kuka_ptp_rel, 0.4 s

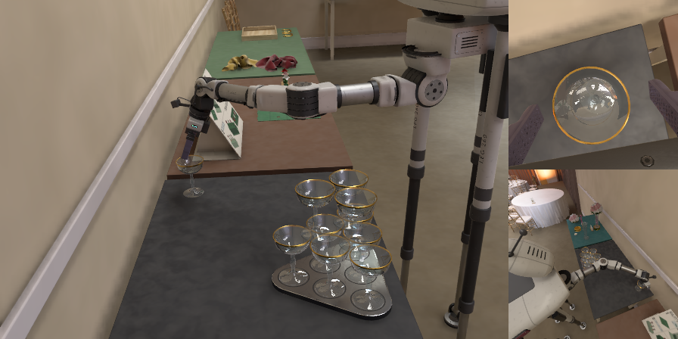R joints 2 90 93 62 104 71 -45, 870 -383 166, 36 -13 -92, -36 -93 -1, 110. Torso joints 665. Base. Camera 1163 1199 826, -28 -86 -43, -94 34 -6

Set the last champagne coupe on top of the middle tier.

PTP_REL {A1 -0.64, A2 -1.83, A3 1.05, A4 0.06, A5 1.14, A6 -1.88, A7 0.00}
